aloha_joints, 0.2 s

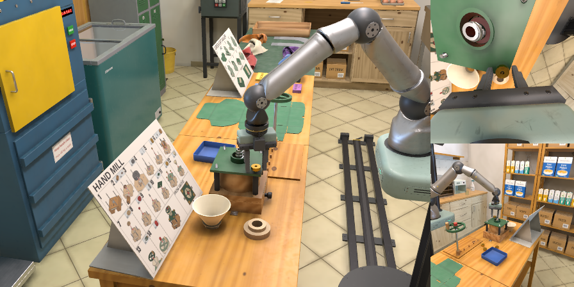R joints -34 38 -4 88 3 55 98, 533 301 162, 0 0 -100, -94 -35 0, 42. Torso joints 575. Base. Camera 382 1473 851, 20 -87 -46, -98 -22 -2
[-0.593, 0.661, -0.068, 1.528, 0.055, 0.958, 1.719, 0.38, 0.575, 0.000, 0.000, 0.000]

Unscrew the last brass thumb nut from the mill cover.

[-0.616, 0.662, -0.103, 1.528, 0.080, 0.959, 1.847, 0.02, 0.575, 0.000, 0.000, 0.000]
